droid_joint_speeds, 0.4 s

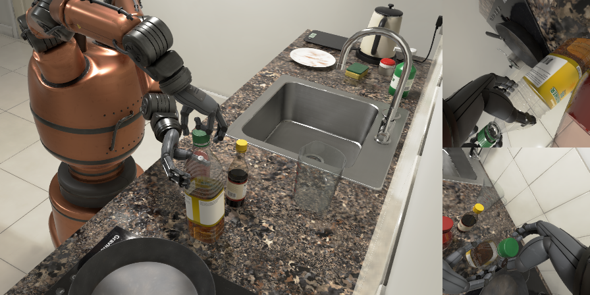R joints 26 49 28 40 -22 58 -33, 663 -364 278, 1 -1 -100, 95 30 0, 51, tips 13 7 104, 20 71 105, 5 71 106, -8 34 55. L joints -44 97 -17 29 16 -11 -101, 652 -361 168, 98 -4 -17, 6 99 10, 66, tips 12 0 105, 17 -79 106, 3 -79 105, -11 -76 102. Torso joints 217. Camera 1020 -1023 780, -35 74 -58, 88 47 7

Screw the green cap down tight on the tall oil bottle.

[0.00, -0.01, 0.00, 0.01, 0.00, -0.01, 0.00, 0.69, 0.000, 0.034, 0.002, 0.000, -0.031, 0.000, 0.000, -0.034, 0.000, 0.000, 0.000, 0.000, 0.00, 0.00, 0.00, 0.01, 0.00, 0.00, 0.00, 0.37, 0.002, 0.003, 0.000, 0.002, -0.002, 0.000, 0.000, 0.000, 0.000, 0.000, 0.000, 0.000, 0.000]
